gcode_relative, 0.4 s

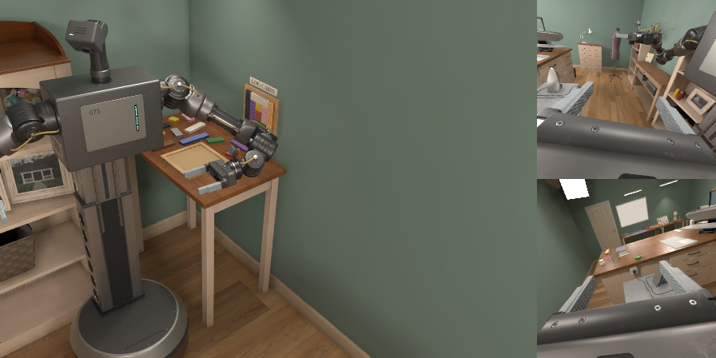R 471 -485 467, 100 -5 -7, -5 -100 -3, 110. L 476 110 390, -13 -99 -8, -99 14 -9, 110. Base. Camera 1570 -503 1224, -64 54 -54, 61 79 7

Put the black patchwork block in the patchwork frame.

T1 G91 G1 X0.5 Y1.1 Z-0.1
T2 G91 G1 X-0.1 Y1.2 Z0.3
M100 (base) 0.3 0.0 7.4
